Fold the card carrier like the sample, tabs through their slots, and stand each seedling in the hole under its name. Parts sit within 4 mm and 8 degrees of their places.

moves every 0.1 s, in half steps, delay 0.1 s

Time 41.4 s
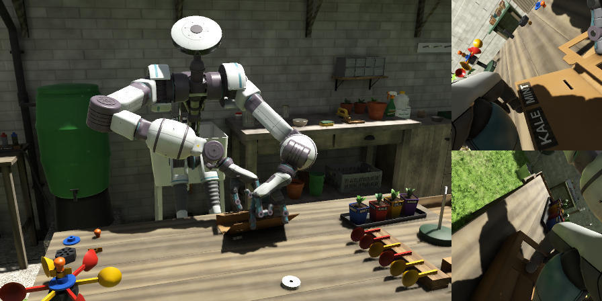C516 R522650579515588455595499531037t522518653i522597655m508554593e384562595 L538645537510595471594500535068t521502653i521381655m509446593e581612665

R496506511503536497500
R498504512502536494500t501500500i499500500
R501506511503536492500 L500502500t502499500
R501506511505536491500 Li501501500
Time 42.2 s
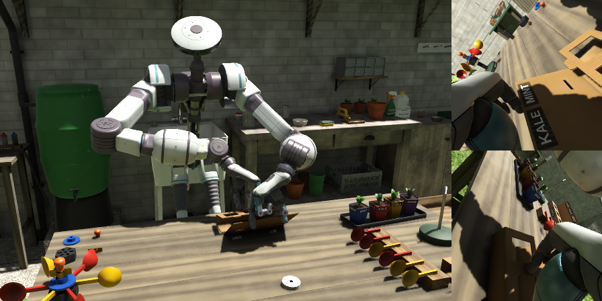C516 R522652583504591459597487481037t521519653i521597655m508554593e381588601 L538645537510595471594501535067t521501653i522382655m509446593e581612665

R501510509502528482500
R502510507501524479500 Lt502500500
R500512506497520478500t501500500i501500500 Li500501500
R499516504495514479500 Li500500499
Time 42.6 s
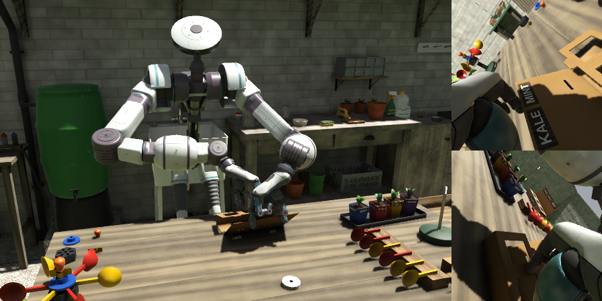C516 R523652585509591459589474462037t519518653i521597655m508554593e379601607 L538645537510595471594501535067t521502653i522383655m509446593e581612665

R499520502493508478500i500501500 Lt502501501
R499516502491504478500 L499500502i500499500
R497508501493502485500e482528521 L495486515498500499500
Re494506506 L489472532
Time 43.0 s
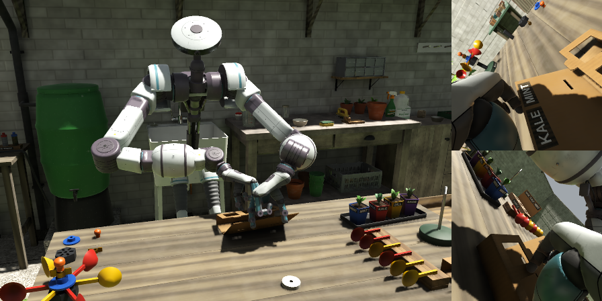C516 R523655586519587455582461459038t522518653i521598654m508554593e376609612 L538645537510595471594500535068t521503653i521383654m509446593e581612665

L484464545496500499500t503499500
Ri501499500 L482466553
Rt500501500 L482474551498500499500
L483484543
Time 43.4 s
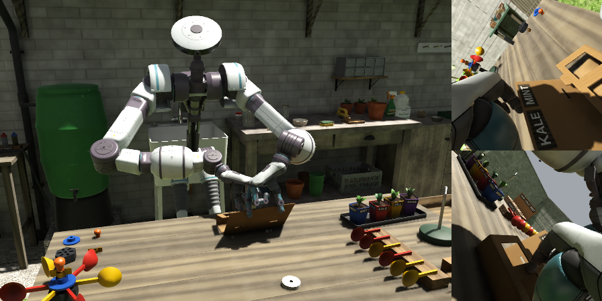C516 R523655586521586453581458460038t522517653i521598655m508554593e374610613 L535637547511594468594500534068t521502654i521382654m509446593e587613673

Rt499502500i500499500 L490494524
L497500509499500502500t503500500
Li501501501
L500504500
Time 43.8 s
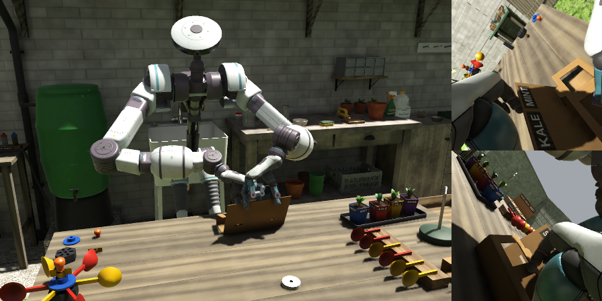C516 R523655586521586453581458460038t522518653i521598654m508554593e374610613 L533635552511594467594501534068t521502653i521382654m509446593e589613675

R501502498t499502500i500498500
R503504497504504506500
R506506496509510510500 L499504502
R508506496511510512500 L499502504t504499500
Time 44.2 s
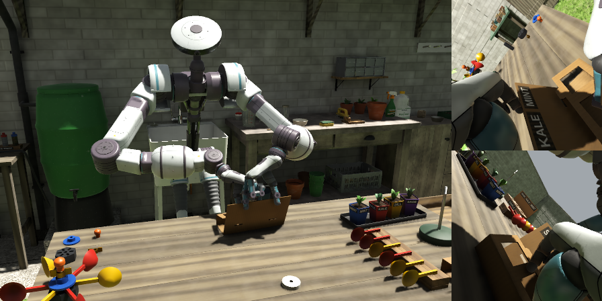C516 R524655586517588455581461456037t521519653i521598654m508554593e377609612 L533635552511594467594501534068t521503653i521382655m509446593e589613675

R505508498511510512500 L497502508i502501500
R504508499511510510500t500499500 L497502509
R503506499509508510500t500499500 L497502509
Ri501497500 Lt503499500
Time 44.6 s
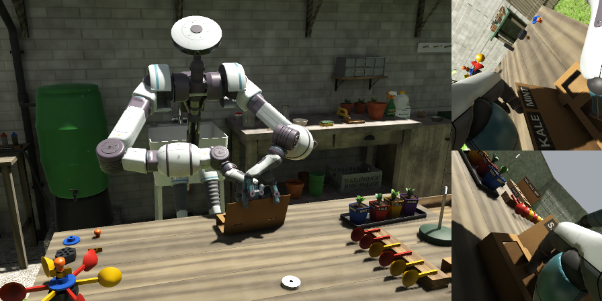C516 R524656586508592461580471448037t521519653i521599655m508554593e383608610 L532634554511594467594501534067t522502653i522382655m509446593e589614676

R500504500501502503500 L499504502
R500504500
hold
L501504498
R500504500501500503500 L502506494
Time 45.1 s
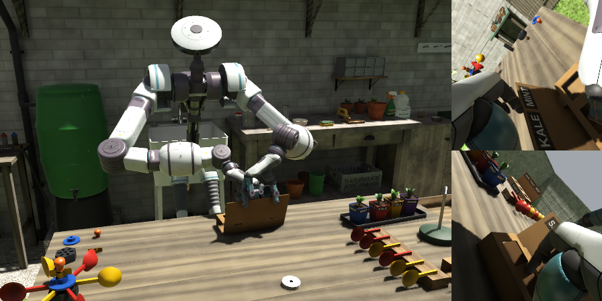C516 R524656586507592461580471447037t521518653i521598655m508554593e383608610 L532634554511594467594501534067t522501653i522382655m509446593e589614676

R501504498503500503500 L503506492
R501506498503500503500i500497501 L501504498t502500501i500501500
R501506498503500503500 L499502504
L495500513t502500501
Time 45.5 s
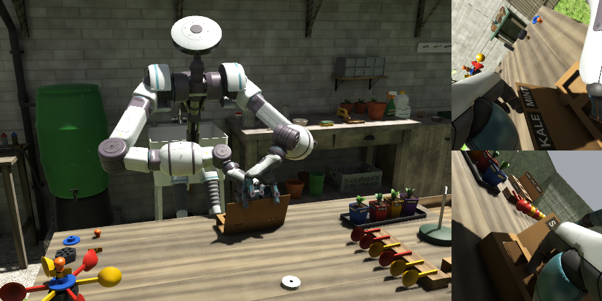C516 R524657586506592462580473447037t521518653i521598655m508554593e384608609 L532634553511594468594501534067t522502653i521383655m509446593e589614676

R498504499i501497500 L493500519
R497504501i501497499 L490498524
R497504501500500500500 L488500530i501500500
R497504501498500499500 L486500533e516500522
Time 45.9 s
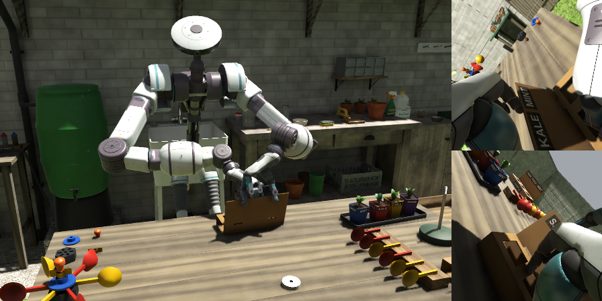C516 R524656586505592462580473447036t521518653i522596655m508554593e384608609 L531633557511594467594501534068t521502654i521383654m509446593e591614679

L488500536
Ri500499500 L490502530t502499500
L492504523
R501504496
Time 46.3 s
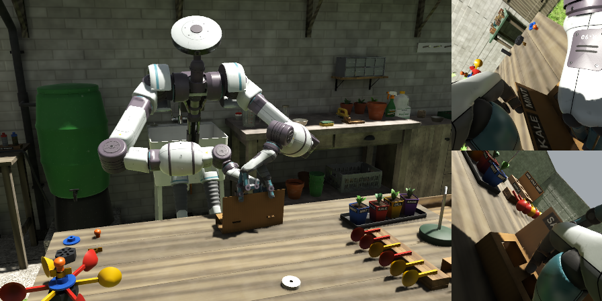C516 R524656586506592461580472447037t521518653i522596654m508554593e384608609 L528633564511594467594501534067t521502654i521382654m509446593e594615683

Ri500501500 L497506503i501501501
Rt500501500
R499506496 L499506502t504500500
Rt500502500
R499506496501500503500i500502501
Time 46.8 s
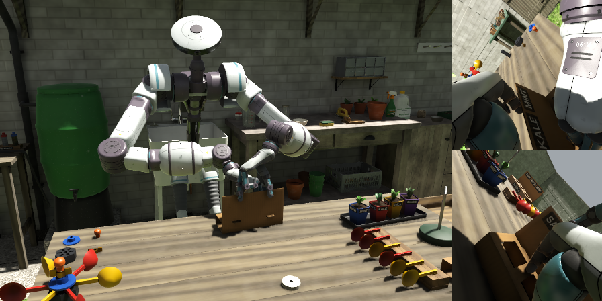C516 R524656586506592461580472447038t522517653i522596654m508554593e384608609 L528633565511594467594501534067t520501653i520382655m509446593e594615683

Li502502501
Ri500502500
R501506498502500501500t499503500 L500506500t505501500i503502501
R497502501 L505502491i503502500
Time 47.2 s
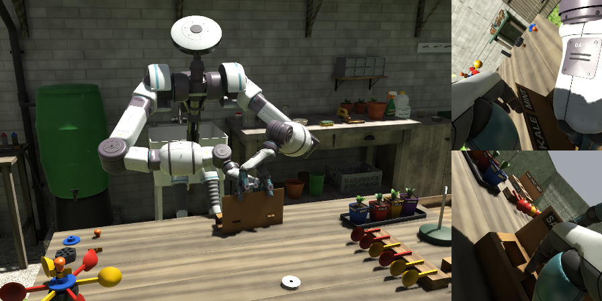C516 R524656586506592462580473447038t522517653i521598654m508554593e384608609 L528633565511594467594501534067t521502653i521381655m509446593e594615683

R496500505i500501500 L513494481501498498500
R496496505t499502499 L531478485499490496500i502502500
R495492509i500499500 L547458497499484496500t498500500i499500500
R491488514t500499500 L561448508498480495500t497500500i498499500
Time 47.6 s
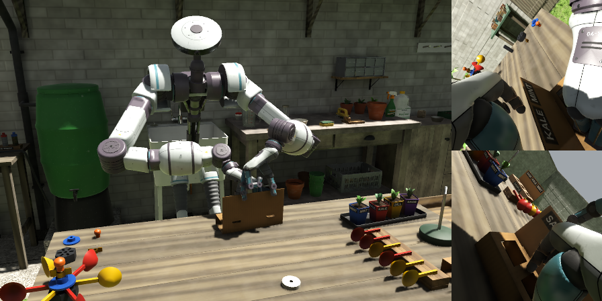C516 R523656587505592462580474447036t521520653i521598654m508554593e384608609 L533630562514594468592500539067t525502653i524384655m509446593e594613682

R488488517e490492499 L569450515498478495500t497500500
R484488516e486490497 L580464519500478494500
R481486517t500499500 L591480519500478494500
R477486517 L598494521498478493500
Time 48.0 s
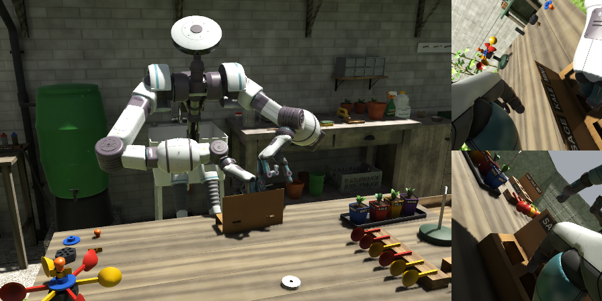C516 R520652591506592462580473447037t521519653i522598654m508554593e380606609 L552620566524593471583496555068t522502653i521382655m509446593e603606689

R473486518 L602502524498478495500
R467486516 L602504524499478496500
R462488512 L602506524500480494500
R457492508e461486508 L602506524500480494500
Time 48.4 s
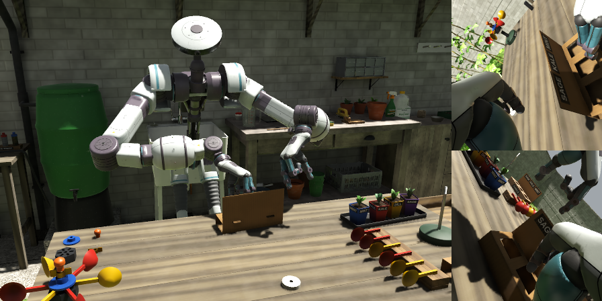C516 R513649594506592462580473447037t521518653i522598654m508554593e373605611 L575620572532591474573494568068t522502653i521382655m509446593e611603701

R456496506e457484508 L602506524500478494500
R455498501e456486510 L602506524498478493500
R453500503e453488513 L602506524498478495500
R451498502e452486515 L602506524499480496500
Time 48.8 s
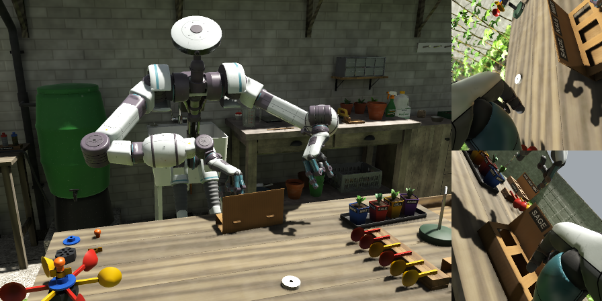C516 R503649595506592462580473447037t521518653i522598654m508554593e363602613 L597621577539590479561492579068t522502653i521382655m509446593e616600712

R453496501e452484515 L604504523500480494500
R453498501e454484518 L602506523498478493500
R453498501e453484520 L600506524498478493500
R451496500e453484520 L603504525500478494500
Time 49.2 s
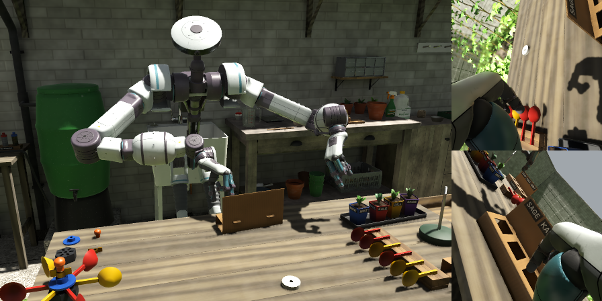C516 R492648595506592462580473447037t521518653i522598654m508554593e352598617 L620622583546588485547490588068t522502653i521382655m509446593e620595721

R453498503e453482520 L602504524499480496500
R453498503e454482522 L602506524498480493500
R453496501e454480524 L604504523498478493500
R453498501e454480524 L602506523500478494500
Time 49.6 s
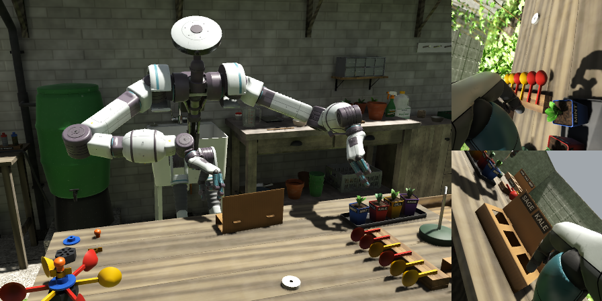C516 R482647596506592462580473447037t521518653i522598654m508554593e342594622 L643623589551586492533490594068t522502653i521383655m509446593e622592726

R453496501e455478525 L602506523500478494500
R455496501e457478525 L602506524498480493500
R458498500e462478525 L602506524498480493500
R463498502e467482522 L600506522498478493500
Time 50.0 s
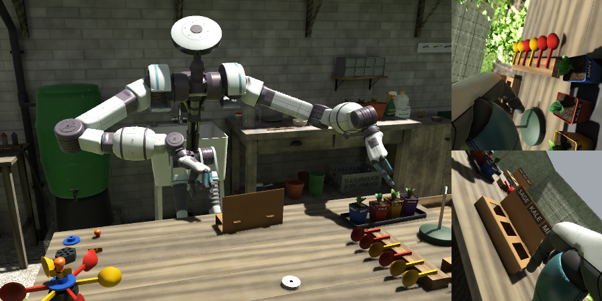C516 R472646596506592462580473447037t521518653i522598654m508554593e332590628 L666624594555584500517489598068t522502653i521383655m509446593e623590728

R468498502e469484521 L598510521498480493500
R472500501e475486519 L585528517499482496500
R477500500e480486514 L569542513499486496500
R481500500 L540548507499492496500
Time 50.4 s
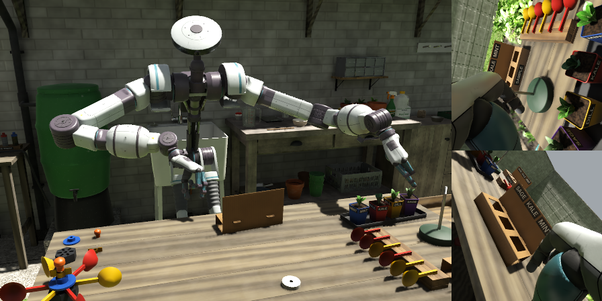C516 R466646596505593462580474446037t521518653i522598654m508554593e326586632 L685629599556582507503490599068t522502653i521383655m509446593e622591727

R487500500 L516542503
L502524501
R497500501
hold
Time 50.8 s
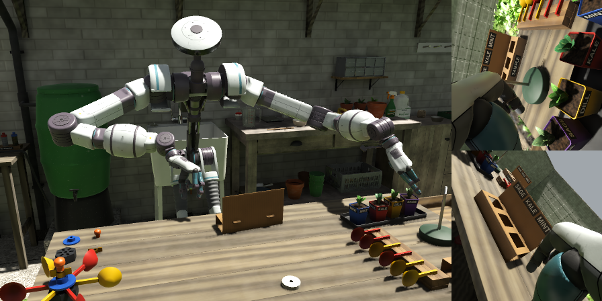C516 R464646596505593463580474447037t521518653i522598654m508554593e325585633 L687634600558581507502490599068t522502653i521383655m509446593e622593727

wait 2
Lt499501500i501498500m499500505
Lt499505500i504494500m498496525
Lt500509499i506490499m497469550
Lt500509499i507491499m498441552
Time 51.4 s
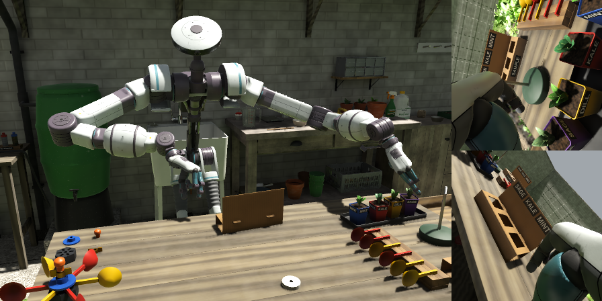C516 R464646596505593463580474446037t521518653i522598654m508554593e325585633 L687634599558581507502490599074t521506653i524378655m507445611e622593727

Lt500506499m499432533
Lt500503499
Li501499500m500478501
Lm500493499
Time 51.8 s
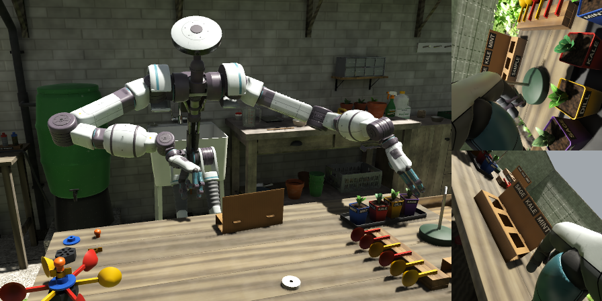C516 R464646596505593463580474446037t521518653i522598654m508554593e325585633 L687634599558581507502490599119t521513652i530372654m506374655e622593727

hold
hold
hold
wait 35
L503524503500494500500t500493502i500504501m500502500
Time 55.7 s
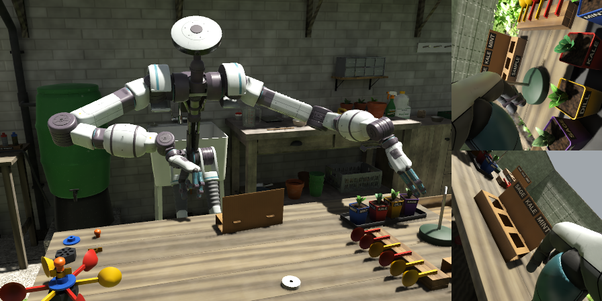C516 R464646596505593463580474446037t521518653i522598654m508554593e325585633 L687634599558581507502490599119t521514652i530370653m506370654e622593727

L506548508500492500500t500489502i500508501m500505500
L504562508500494500500t500487501i500510501m500508500
L503554503t500488500i500510500m500510500
L500548500t500489500i500510500m500511500
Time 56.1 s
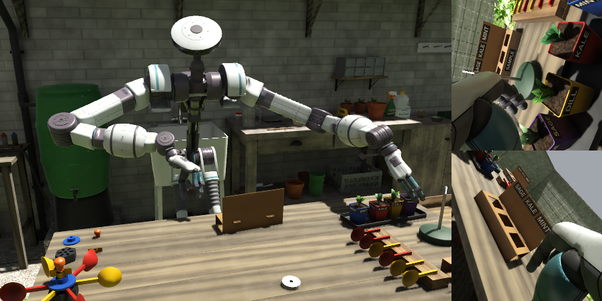C516 R464646596505593463580474446037t521518653i522598654m508554593e325585633 L688646601557582510497490599099t522500653i530382655m506378654e620597727

L500540500t500496500i500510500m500511500
L499524502t500496500i500504500m500505500
Li500503500m500505500
Lt500497500i500501500m500501500
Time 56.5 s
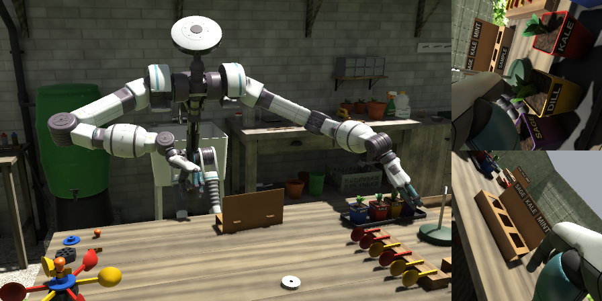C516 R464646596505593463580474446037t521518653i522598654m508554593e325585633 L688651601557581510497490599084t522493653i530390655m506388654e619599727

Lt500489500i500506500m500503500
Lt500498500i500502500m500502500
Lt500497500i500504500m500506500
Lt500497500i500506500m500508500
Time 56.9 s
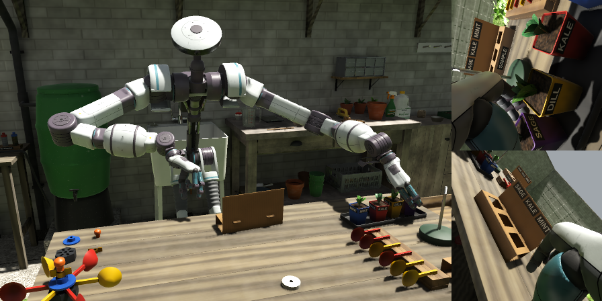C516 R464646596505593463580474446037t521518653i522598654m508554593e325585633 L688651601557581510497490599075t522488653i530394655m506392654e619599727

Lt500492500i500509500m500510500
Lt500489500i500510500m500511500
Lt500490500i500511500m500511500
Lt500491500i500511500m500511500
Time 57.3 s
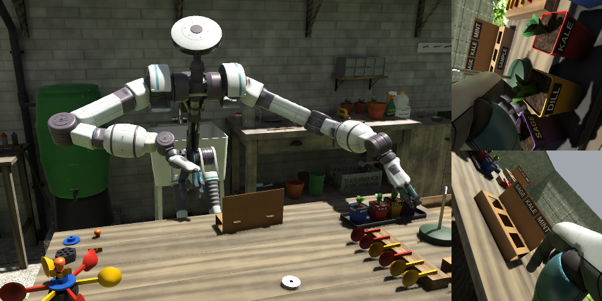C516 R464646596505593463580474446037t521518653i522598654m508554593e325585633 L688651601557581510497490599052t522478653i530406655m506405654e619599727

Lt500503500i500501500m500505500
Lt500499499i500501499m500499499
Lt500493499i500502499m500499499
Lt500489499i500505499
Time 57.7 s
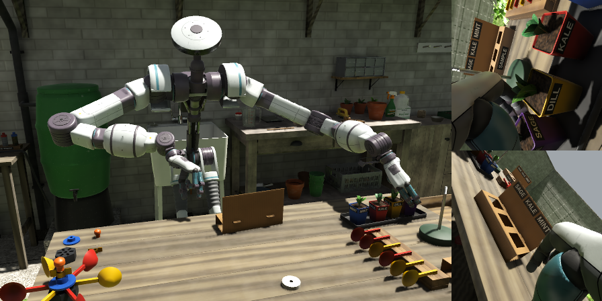C516 R464646596505593463580474446037t521518653i522598654m508554593e325585633 L688651601557581510497490599052t522480653i530408655m506407654e619599727

Lt500491499i500506499m500502500
Lt501491499i500508499m500504500
hold
hold
L500480500
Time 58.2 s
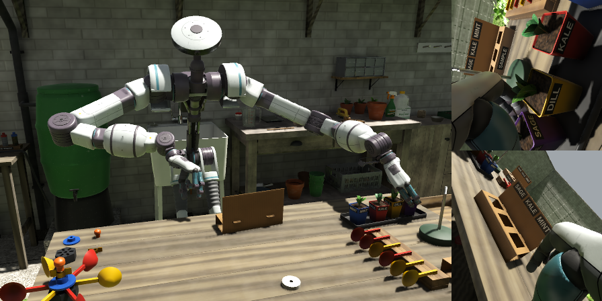C516 R464646596505593463580474446037t521518653i522598654m508554593e325585633 L688651601557581510497490599049t522478653i530408655m506407655e619599727

L500460500
L500442500500502500500
L500434500500506500500
L501422503500518500500
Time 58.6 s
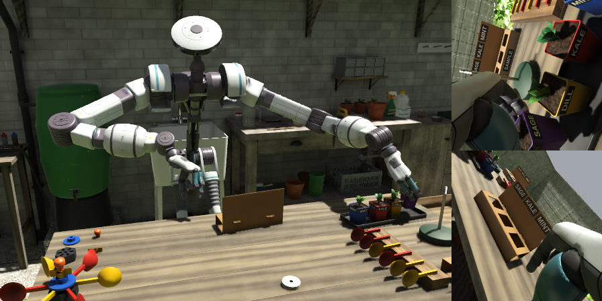C516 R464646596505593463580474446037t521518653i522598654m508554593e325585633 L688640601558581509499490599049t522478653i530409655m506407655e621595728

L498418506500528500500e519452524
R500500500 L493414508500534500500
L483418507499536502500
L448446503499528502500
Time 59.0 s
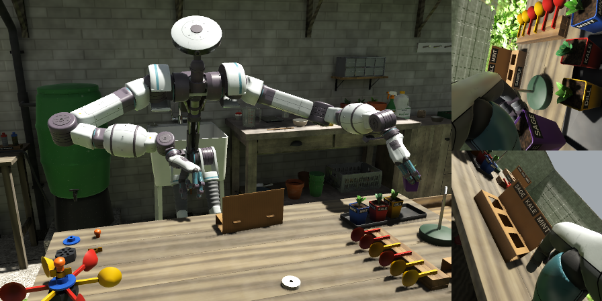C516 R464646596505593463580474446037t521518653i522598654m508554593e325585633 L686622602558581495523490597048t522478653i530409654m506408655e625585733

L415472500500518500500
L397492498500512500500
L395496498499508502500
L395500498501508503500
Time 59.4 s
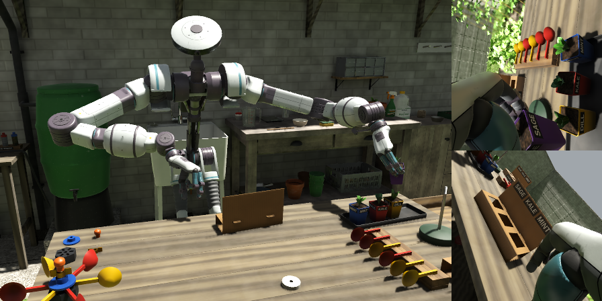C516 R464646596505593463580474446037t521518653i522598654m508554593e325585633 L665619601557581488533490594048t522478653i530410654m506408655e626583740

L395500498502508501500
L393500497500506500500
L393502497499506502500
L395502498499508502500
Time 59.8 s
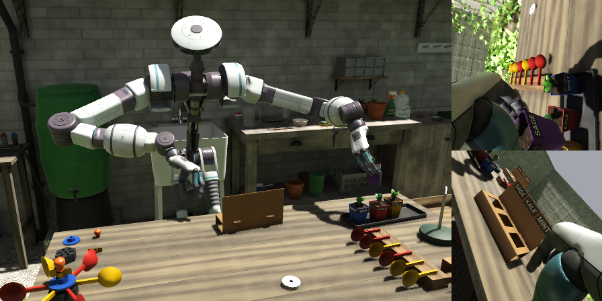C516 R464646596505593463580474446037t521518653i522598654m508554593e325585633 L643619600557581486538490592048t522478653i530410654m506408655e626583742

L396500496499508502500
L396500496502508501500
L395500498502508501500
L395498498499508502500e495516479
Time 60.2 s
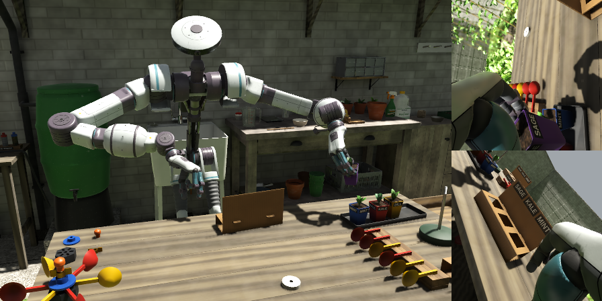C516 R464646596505593463580474446037t521518653i522598654m508554593e325585633 L620619599556581482543490590048t522478653i530410654m506408655e624587740

L395498498499508502500
L395498498500508500500
L396500496502508501500
L396500496502506501500
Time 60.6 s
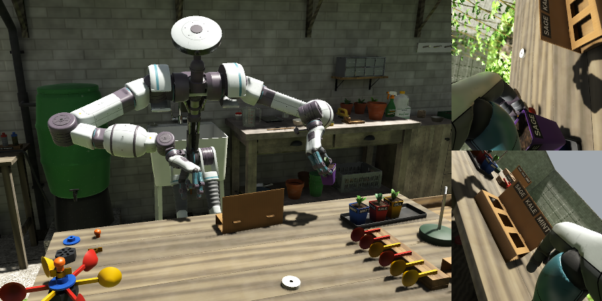C516 R464646596505593462580474446037t521518653i522598654m508554593e325585633 L597619599555581479548490587048t522478653i530410654m506408655e622593733

L396498496500506500500
L395498498499508502500
L395500498499510502500
L397498492500516500500
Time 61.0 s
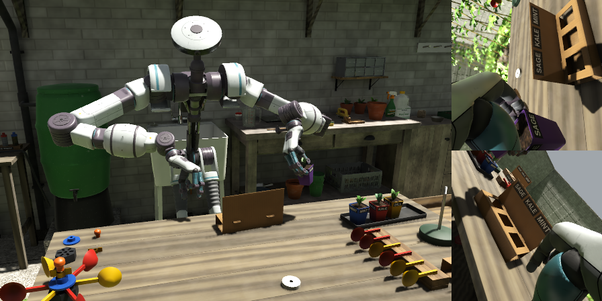C516 R464646596505593463580474446037t521518653i522598654m508554593e325585633 L576619598553581476552490585048t522478653i530410654m506408655e619600726

L403500488502524501500
L417500484500530500500
L434500482500534500500
L449498482500536500500
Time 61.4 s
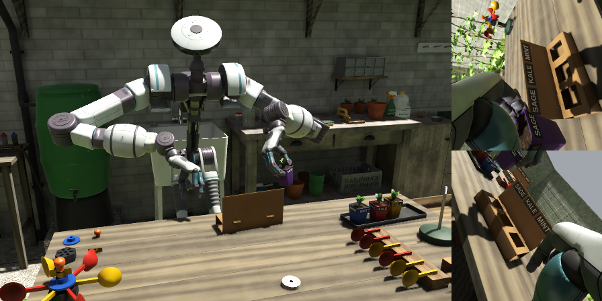C516 R464646596505593463580474446037t521518653i522598654m508554593e325585633 L556619595548581467567490573048t522478653i530410654m506408655e614606715

L456498481499538502500
L461500478499538502500
L463506479499536502500
L467522478500534500500
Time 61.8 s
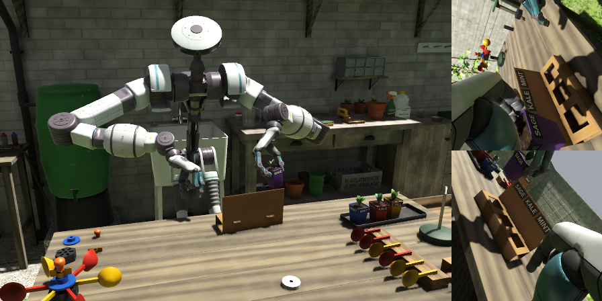C516 R464646596505593462580474446037t521518653i522598654m508554593e325585633 L545619589536581454587490549048t522478653i530410654m506408655e612606710

L471540479502532501500
L482556485502520501500t499491499m500503499
L494566492499508502500
L501560498
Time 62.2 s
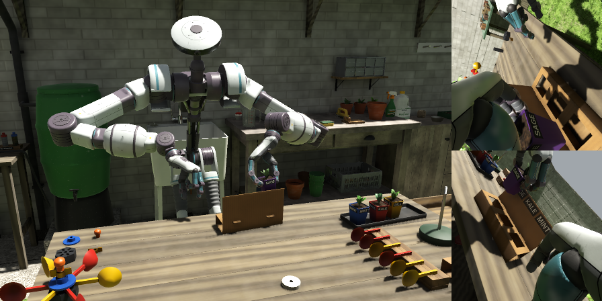C516 R464646596505593463580474446037t521518653i522598654m508554593e325585633 L540631585528582449593490535048t521478653i530410654m506408655e610609709

L502544501
L500522500
hold
L500500500
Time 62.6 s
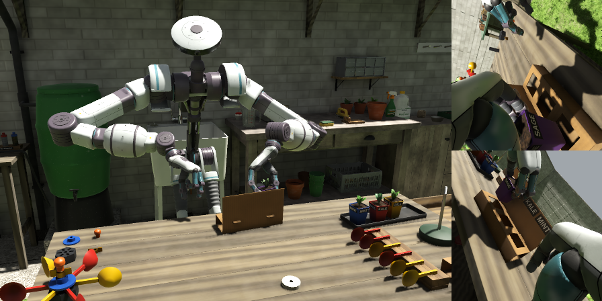C516 R464646596505593463580474446037t521518653i522598654m508554593e325585633 L541637585528581449593490535048t521478653i530410654m506408655e609611711

hold
hold
L503508499506498508500
L506516496511498518500
L508524494509498522500
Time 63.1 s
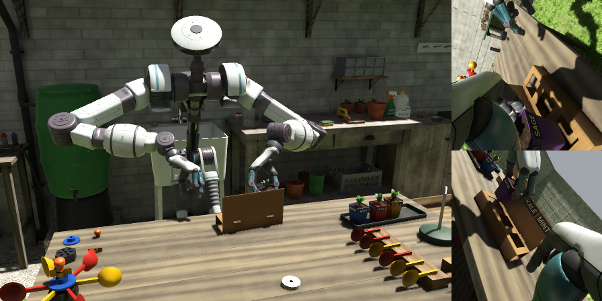C516 R464646596505593463580474446037t521518653i522598654m508554593e325585633 L541639585523585452593495535048t521478653i530410654m506408655e609612711

L508526494508498520500
L503532497507500511500
L500536500
L499538502500500500500t501491499i499505500
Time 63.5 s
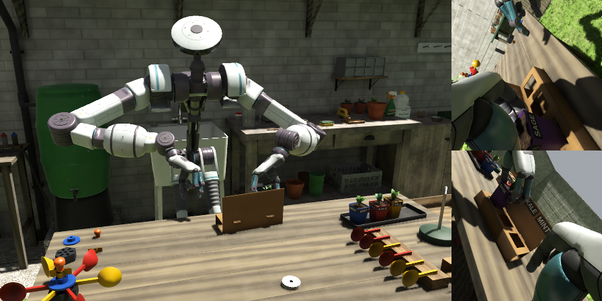C516 R464646596505593463580474446037t521518653i522598654m508554593e325585633 L542646585515589457593502536048t521478653i530410654m506408655e608614713

L500536500
L500528500
L500520500
L500510500
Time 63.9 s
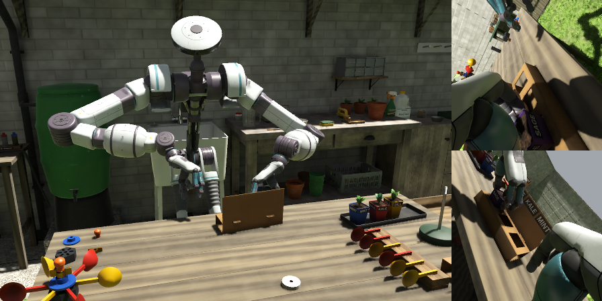C516 R464646596505593463580474446037t521518653i522598654m508554593e325585633 L542652585515589456593502536048t521478653i529409655m506408655e607616714

hold
hold
Lt500495499i500503499m500502499
Lt500499500i501500500m500500501
Lt500501500i500499500m500499500
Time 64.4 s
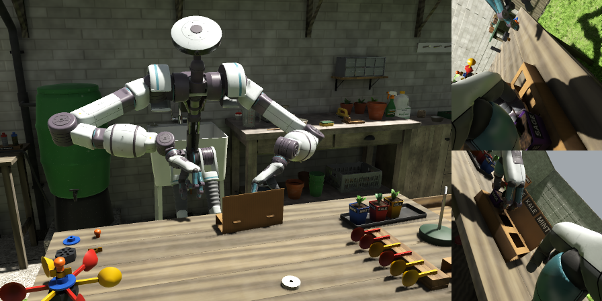C516 R464646596505593463580474446037t521518653i522598654m508554593e325585633 L542653585515589456593502536049t521478653i529409655m506407655e607616715

Lm500499500
Lt500501500i500498500m500499499
Lm500498500
Lt500504500i500493500m500495500
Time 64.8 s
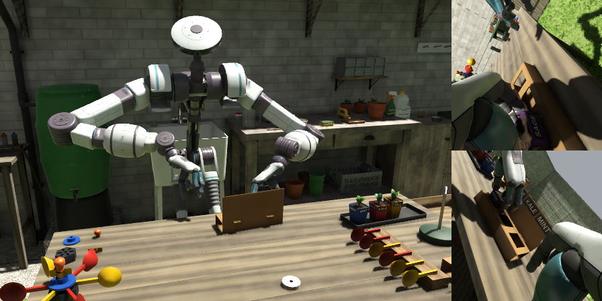C516 R464646596505593463580474446037t521518653i522598654m508554593e325585633 L542653585515589456593502536052t521480653i529409655m506406654e607616715

Lt500505500i501490500
Lt500504500i501490500
Lt501500500i501493500
L498498499t500498500
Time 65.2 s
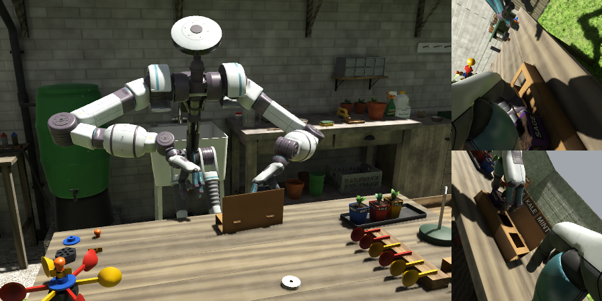C516 R464646596505593463580474446037t521518653i522598654m508554593e325585633 L542653585515589456593502536064t521484653i530398655m506402655e607616715

L497492501i501499500
L496484505i500503500
L495476509i500504500
L493464514
